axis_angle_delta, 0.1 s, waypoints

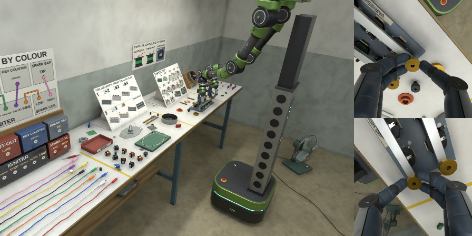R 478 -109 63, 0 -1 -100, 93 -36 1, 17, tips 0 -17 145, 12 16 146, -12 17 147. L 471 122 63, 0 -1 -100, -64 77 -1, 17, tips 0 18 145, 12 -15 147, -12 -16 146. Base. Camera -368 1946 914, 45 -78 -45, -84 -53 9

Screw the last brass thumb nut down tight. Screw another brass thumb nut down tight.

right position: 0.1 0.1 0.0; rotation: 0.01 0.00 -1.00 48.8; gripper: 0.2; thumb: 0.0 0.8 -0.3; index: 0.0 -0.4 -0.1; middle: 0.0 -0.8 -0.3
left position: 0.2 0.1 0.0; rotation: 0.01 -0.01 -1.00 48.9; gripper: 0.2; thumb: 0.0 -0.8 -0.3; index: 0.0 0.6 -0.2; middle: 0.0 0.5 -0.2
base: 0.0 0.0 0.0
